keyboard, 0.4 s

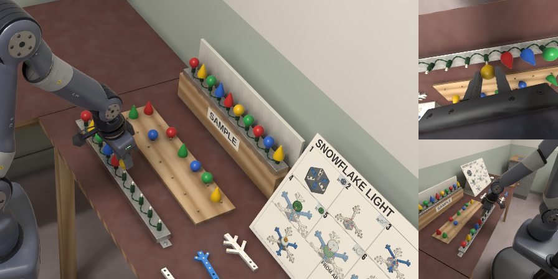R -79 1223 1278, 23 95 19, -65 0 76, 28. Camera 2113, 7 66 75, 99 -11 0

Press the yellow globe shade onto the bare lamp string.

> f20 s1 x28
